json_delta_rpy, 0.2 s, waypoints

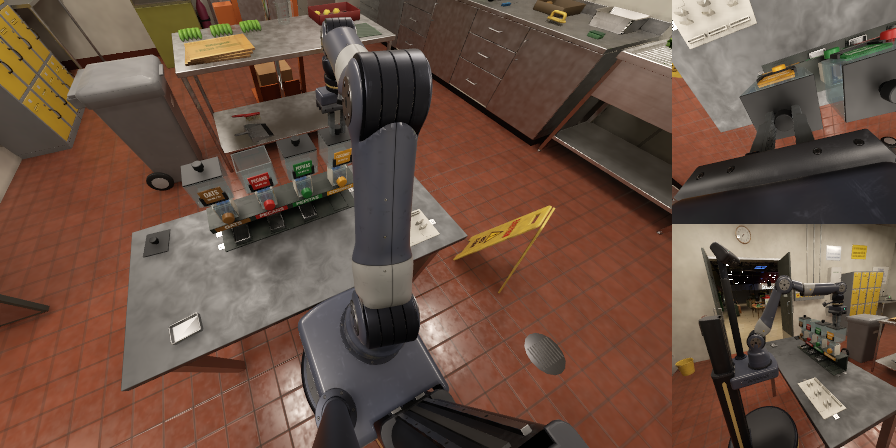R 575 -128 342, 0 0 -100, -1 100 0, 25. Base. Head -24 56. Camera 6 125 751, 51 -22 -83, -40 -92 0

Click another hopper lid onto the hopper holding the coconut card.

{"arm": {"position": {"x": -1.8, "y": 0.8, "z": -16.0}, "rotation": {"roll": -0.1, "pitch": 0.1, "yaw": 0.0}, "grip": 0.15}, "base": {"forward": 0.0, "left": -0.8, "turn_left": 0.0}, "head": {"pan": 0.7, "tilt": -0.2}}
